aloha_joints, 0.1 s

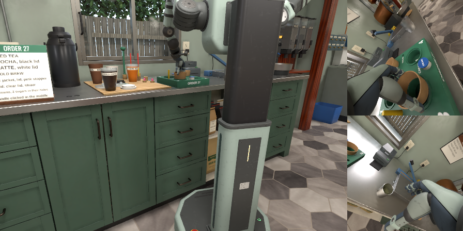R joints 165 57 38 115 65 -10 -39, 470 -322 1234, 0 0 -100, 100 0 0, 81, tips 13 -10 103, 18 89 104, 3 90 105, -11 90 102. L joints 132 -2 -4 121 -28 19 -43, 462 120 995, 2 1 -100, -76 65 -1, 74, tips 12 4 105, 18 -83 106, 3 -82 106, -10 -80 102. Torso joints 841. Base. Camera -830 489 1131, 92 -23 -30, -24 -97 1
[2.301, -0.033, -0.064, 2.118, -0.487, 0.327, -0.746, 0.92, 0.012, 0.004, 0.105, 0.018, -0.083, 0.106, 0.003, -0.082, 0.106, -0.010, -0.080, 0.102, 2.881, 1.001, 0.660, 2.006, 1.135, -0.174, -0.687, 1.00, 0.013, -0.010, 0.103, 0.018, 0.089, 0.104, 0.003, 0.090, 0.105, -0.011, 0.090, 0.102, 0.841, 0.000, 0.000, 0.000]

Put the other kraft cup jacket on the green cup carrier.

[2.280, -0.035, -0.062, 2.112, -0.486, 0.343, -0.751, 0.74, 0.012, -0.001, 0.106, 0.017, -0.080, 0.107, 0.003, -0.079, 0.106, -0.010, -0.080, 0.102, 2.882, 1.001, 0.660, 2.007, 1.136, -0.174, -0.687, 1.00, 0.013, -0.010, 0.103, 0.018, 0.089, 0.104, 0.003, 0.090, 0.105, -0.011, 0.090, 0.102, 0.841, 0.000, 0.000, 0.000]
